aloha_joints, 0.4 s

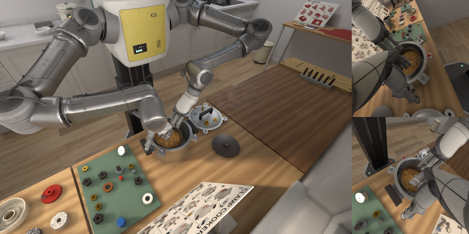R joints 53 59 -60 123 93 -79 -35, 468 -200 151, -8 -32 -94, -32 91 -28, 91, tips 10 -2 134, 24 104 137, 6 105 135, -11 107 131. L joints 75 42 -93 130 62 -50 38, 412 -15 145, -22 17 -96, -24 94 23, 93, tips 10 3 134, 25 -106 135, 7 -106 135, -12 -107 131. Torso joints 802. Base. Camera 839 -387 703, -55 44 -71, 61 79 2
[1.306, 0.732, -1.627, 2.270, 1.081, -0.877, 0.661, 0.90, 0.010, 0.003, 0.134, 0.025, -0.106, 0.135, 0.007, -0.106, 0.135, -0.012, -0.107, 0.131, 0.917, 1.031, -1.052, 2.151, 1.625, -1.374, -0.607, 0.88, 0.010, -0.002, 0.134, 0.024, 0.104, 0.137, 0.006, 0.105, 0.135, -0.011, 0.107, 0.131, 0.802, 0.000, 0.000, 0.000]

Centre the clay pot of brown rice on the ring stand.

[1.239, 0.708, -1.651, 2.241, 0.991, -0.867, 0.666, 0.91, 0.009, 0.004, 0.134, 0.025, -0.106, 0.135, 0.007, -0.106, 0.135, -0.012, -0.107, 0.131, 0.875, 1.019, -1.083, 2.139, 1.561, -1.350, -0.622, 0.89, 0.009, -0.004, 0.134, 0.025, 0.109, 0.136, 0.006, 0.107, 0.135, -0.011, 0.107, 0.131, 0.802, 0.000, 0.000, 0.000]
